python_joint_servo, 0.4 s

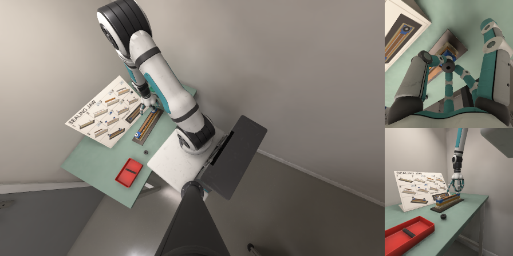R joints 11 41 118 0 21 169, 495 -83 98, 0 0 -100, -100 0 0, 24, tips 0 -21 146, 90 -29 145, 11 15 146, -12 17 146, -89 -29 145. Torso joints 857. Base. Camera -25 141 927, 21 -29 -93, -81 -59 0
arm.servo_j([0.190, 0.717, 2.061, -0.001, 0.363, 2.954])
arm.gripper.move(0.024)
arm.move_thumb(0.000, -0.021, 0.146)
arm.move_index(0.090, -0.029, 0.145)
arm.move_middle(0.011, 0.015, 0.146)
arm.move_ring(-0.012, 0.017, 0.146)
arm.move_little(-0.089, -0.029, 0.145)
torso.move(0.857)
base.move(0.000, 0.000, 0.000)

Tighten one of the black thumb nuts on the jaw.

arm.servo_j([0.188, 0.717, 2.057, -0.004, 0.369, 2.831])
arm.gripper.move(0.028)
arm.move_thumb(0.000, -0.023, 0.146)
arm.move_index(0.089, -0.029, 0.145)
arm.move_middle(0.012, 0.017, 0.147)
arm.move_ring(-0.013, 0.018, 0.146)
arm.move_little(-0.090, -0.029, 0.145)
